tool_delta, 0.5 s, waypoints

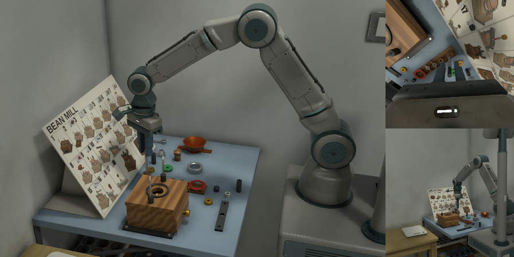R -139 652 1129, 0 100 -1, -70 0 71, 21. Camera 767, 0 46 89, 100 -1 0

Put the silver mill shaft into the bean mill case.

R500500503500500500500
